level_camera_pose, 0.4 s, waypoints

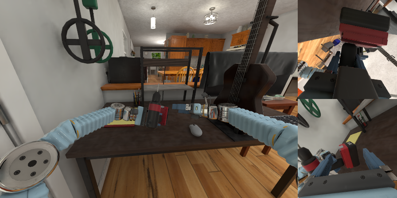R 166 254 515, -81 19 55, 56 55 62, 94. L 53 291 465, 98 22 1, 19 -86 48, 45. Camera 428, 0 35 94, 100 0 0
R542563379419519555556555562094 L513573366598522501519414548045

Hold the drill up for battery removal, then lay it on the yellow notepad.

R542563380420518558556559559094 L513572366598521501518413546035
